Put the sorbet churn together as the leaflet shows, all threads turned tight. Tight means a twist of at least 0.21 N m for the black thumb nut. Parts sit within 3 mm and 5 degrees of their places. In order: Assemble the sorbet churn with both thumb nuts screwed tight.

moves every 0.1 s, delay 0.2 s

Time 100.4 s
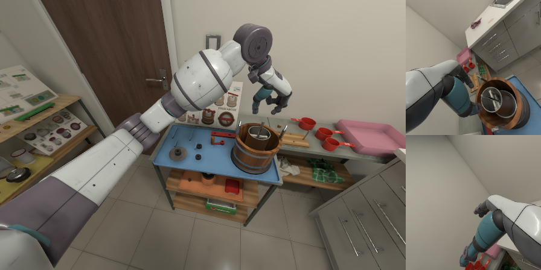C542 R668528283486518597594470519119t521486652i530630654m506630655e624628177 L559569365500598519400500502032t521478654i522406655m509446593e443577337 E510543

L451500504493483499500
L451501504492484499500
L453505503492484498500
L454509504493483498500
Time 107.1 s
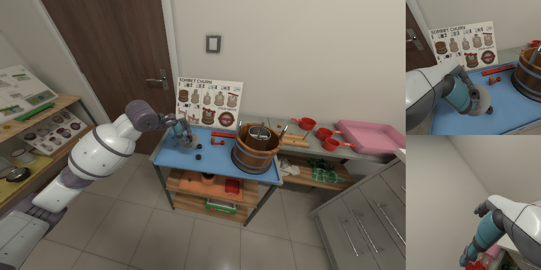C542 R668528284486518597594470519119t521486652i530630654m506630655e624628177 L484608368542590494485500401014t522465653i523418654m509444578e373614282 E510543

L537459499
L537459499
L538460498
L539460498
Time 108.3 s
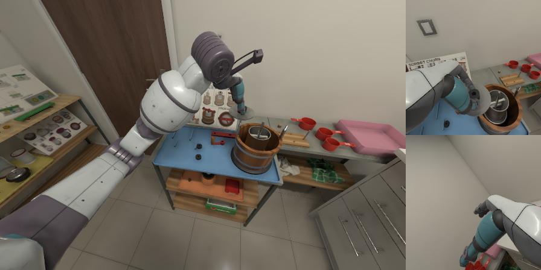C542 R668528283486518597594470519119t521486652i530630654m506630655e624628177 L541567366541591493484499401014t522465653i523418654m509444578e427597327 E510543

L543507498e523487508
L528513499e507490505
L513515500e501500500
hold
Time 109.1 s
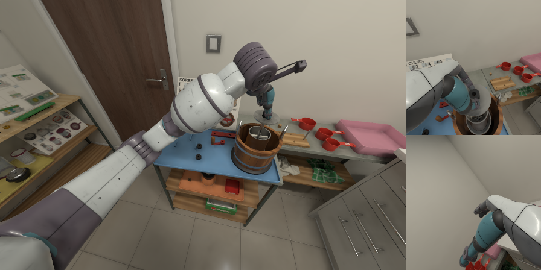C542 R668528283486518597594470519119t521486652i530630654m506630655e624628177 L563572365542591493484500401014t522465653i523418654m509444578e444592331 E510543

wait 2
L499501500
L498503499
L498505499
L498505499
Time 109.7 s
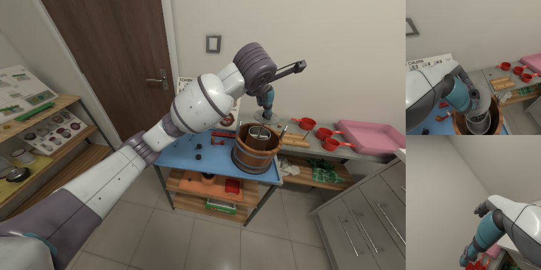C542 R668528283486518597594470519119t521486652i530630654m506630655e624628177 L563573365542591493484500401014t522465653i523418654m509444578e444592331 E510543

L499505500
L499505500
L499506500
L500506500
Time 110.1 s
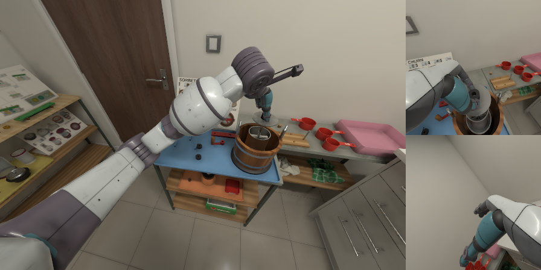C542 R668528283486518597594470519119t521486652i530630654m506630655e624628177 L563575365542591493484500401014t522465653i523418654m509444578e442594330 E510543

L500505500
L500505500
L500505500
L500505500
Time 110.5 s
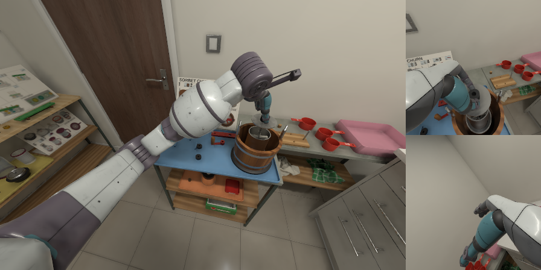C542 R668528283486518597594470519119t521486652i530630654m506630655e624628177 L562577365542591493484500401014t522465653i523418654m509444578e442595329 E510543

L500505500
L500505500
L499505500
L499505500
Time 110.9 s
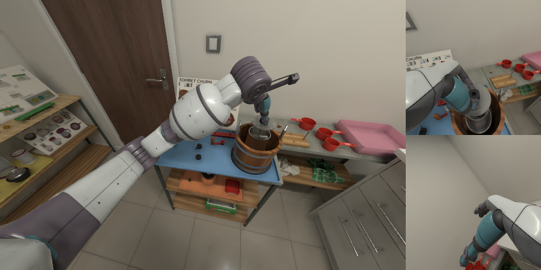C542 R668528283486518597594470519119t521486652i530630654m506630655e624628177 L563580365542591493484500401014t522465653i523418654m509444578e441597328 E510543

L500506500
L501505500
L500505500
L500505500
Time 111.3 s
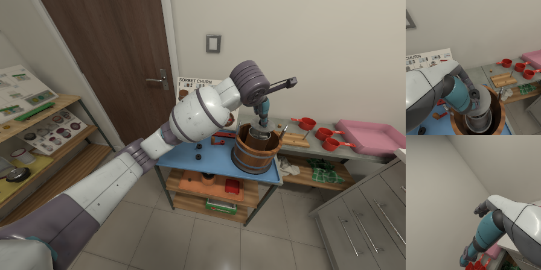C542 R668528283486518597594470519119t521486652i530630654m506630655e624628177 L562582365542591493484500401014t522465653i523418654m509444578e440598327 E510543

L500505500
L500505500
L500506500
L500506500
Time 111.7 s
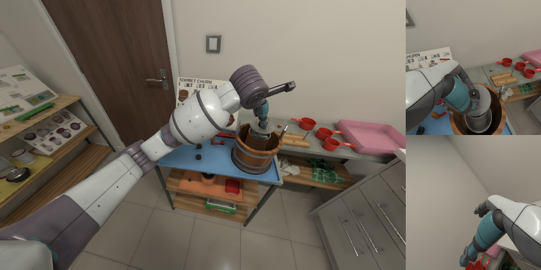C542 R668528283486518597594470519119t521486652i530630654m506630655e624628177 L563584365542591493484500401014t522465653i523418654m509444578e440600326 E510543

L500505500e497500500
L500505499
L500505499
L501505500
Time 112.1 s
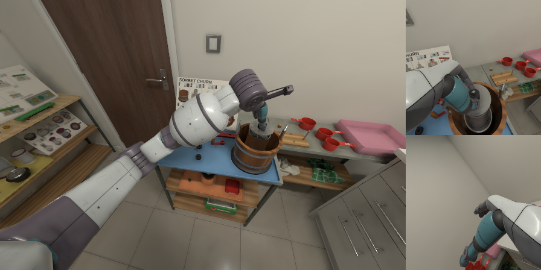C542 R668528283486518597594470519119t521486652i530630654m506630655e624628177 L563587365542591493484500401014t522465653i523418654m509444578e439601326 E510543

L501505500
L500505500
L499505500
L500505500
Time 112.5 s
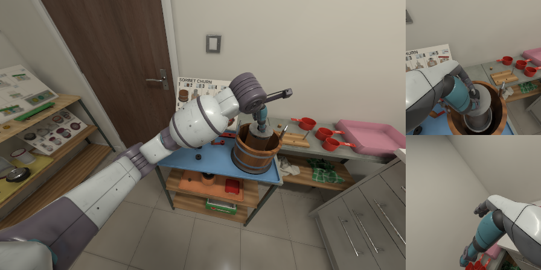C542 R668528283486518597594470519119t521486652i530630654m506630655e624628177 L563589365542591493484500401014t522465653i523418654m509444578e439602325 E510543

L500505500
L500505500
L500505500
L500506500
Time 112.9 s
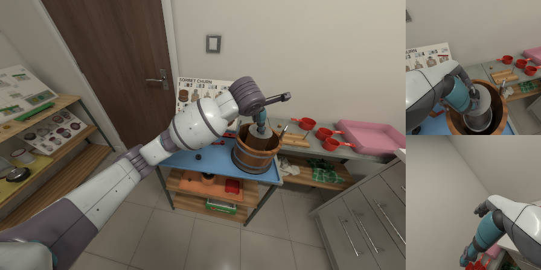C542 R668528283486518597594470519119t521486652i530630654m506630655e624628177 L563592365542591493484500401014t522465653i523418654m509444578e438603324 E510543

L499504500
L500500500
hold
L500500500
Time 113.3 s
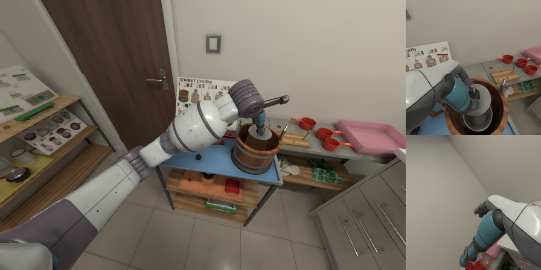C542 R668527283486518597594470519119t521486652i530630654m506630655e624628177 L563593365542591493484500401014t522465653i523418654m509444578e438604324 E510543

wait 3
Lt503476493i504523493
Lt501488497i501511497
Lt500500499i500501500
Lt500501500i500499500
hold
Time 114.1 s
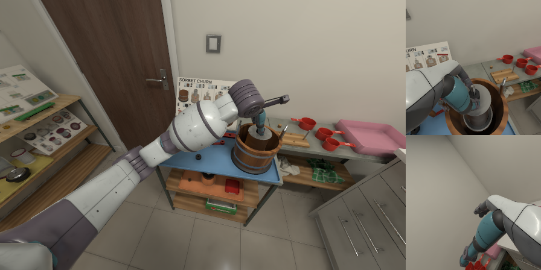C542 R668528283486518597594470519119t521486652i530630654m506630655e624628177 L563593365542591493484500401014t522466653i523418654m509444578e438604324 E510543

Lt501500500i500499500
Lt500501500i500499500
Lt500505500i499495500m500500502
Lt500508500i499493500m500501507
Lt499506500i499495500
Lt500502500m500500507
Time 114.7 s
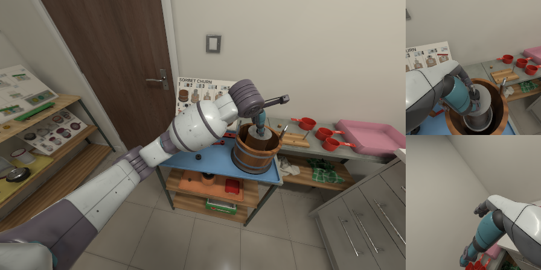C542 R668528283486518597594470519119t521486652i530630654m506630655e624628177 L563593365542591493484500401021t522471653i522413655m509445579e438604324 E510543

Lm500500507
Lm500500507
Lm500501504
Lm500500502
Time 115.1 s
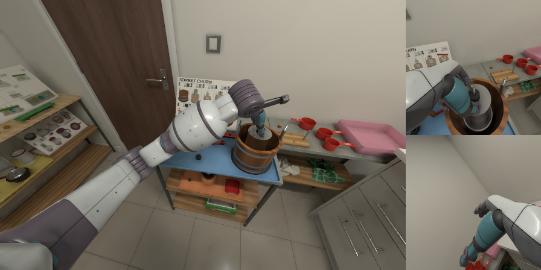C542 R668528283486518597594470519119t521486652i530630654m506630655e624628177 L563593365542591493484500401027t522474653i522409655m509446589e438604324 E510543

hold
L500494500
L500486500
L500477500
L500473500
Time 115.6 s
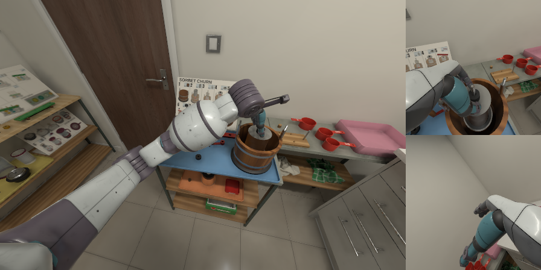C542 R668528283486518597594470519119t521486652i530630654m506630655e624628177 L563592365542591493484500401026t522474653i522409655m509446592e438604324 E510543

L501473500
L500477500
L500485500
L500494500
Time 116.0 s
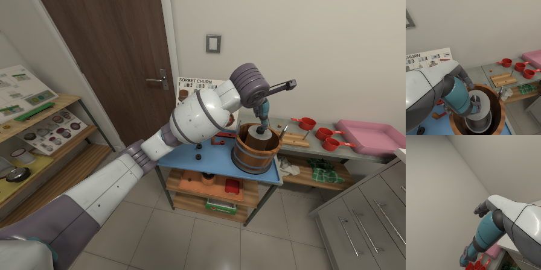C542 R668528283486518597594470519119t521486652i530630654m506630655e624628177 L563582365542591493484500401026t522474653i522409655m509446592e441599327 E510543

hold
hold
hold
Lt500502501i500498501
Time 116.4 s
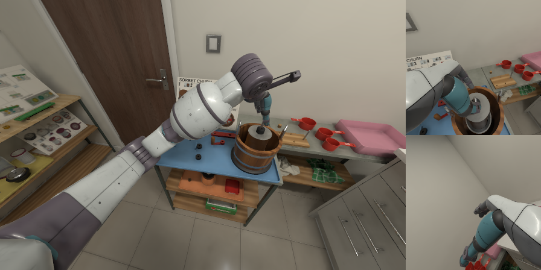C542 R668528283486518597594470519119t521486652i530630654m506630655e624628177 L563578365542591493484500401026t522474653i522409655m509446592e442596328 E510543

Lt499511502i499488502
Lt500521502i500476501
Lt500532499i500473499
Lt501525498i501475497
Lt500518497i500485497
hold
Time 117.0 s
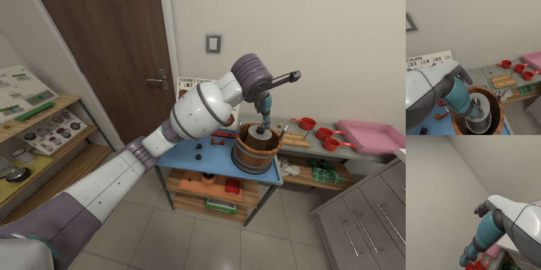C542 R668528283486518597594470519119t521486652i530630654m506630655e624628177 L563578365542591493484500401060t521496655i521386656m509446593e442597328 E510543

hold
L499500502t500497501
L494500509t500492501i500503501e493497502
L488500519500500499500t500489501i500506502e487496502
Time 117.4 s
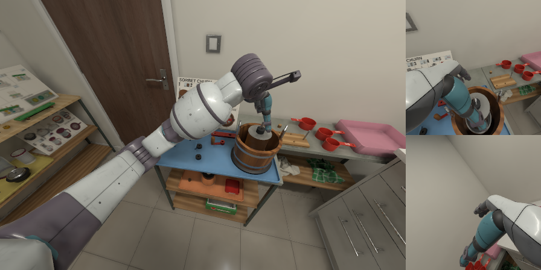C542 R668528283486518597594470519119t521486652i530630654m506630655e624628177 L563578365542591493484500401085t522513652i521371653m509446593e442597328 E510543

L480500531t500489500i500509501
L474499540500500498500t500490500i500511501
L471500545500500497500t500490500i500510500
L470503546500500497500t500490500i500510500
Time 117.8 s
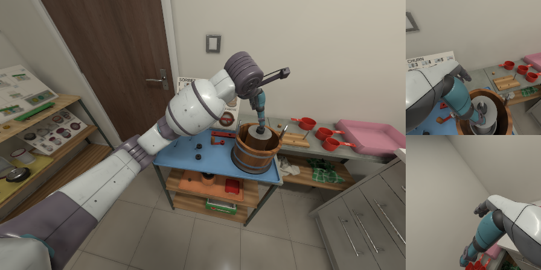C542 R668527283486518597594470519119t521486652i530630654m506630655e624628177 L558578373542590493484500401070t522502653i522377655m509446593e437595329 E510543

L471512544500500498500t500490497i500510500
L474523540500500497500t501490490i500510496
L480537531500500497500t502489483i501510490e481514488
L487547521500500497500t502492483i502510485e484519485
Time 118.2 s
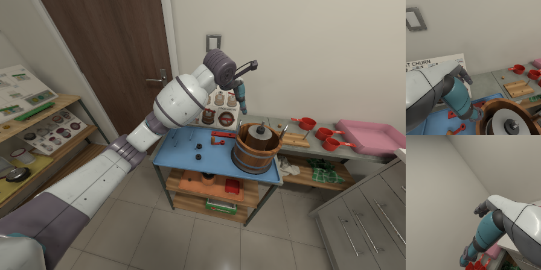C542 R668527283486518597594470519119t521486652i530630654m506630655e624628177 L546580392545589492483500401050t522489653i522391655m509446593e429595328 E510543

L492554512t501496490i503509485
L496556506500500498500t500497496i501503492
L497556504500500497500t500499499i500501498
L496555504t500496499i500502501m500500499
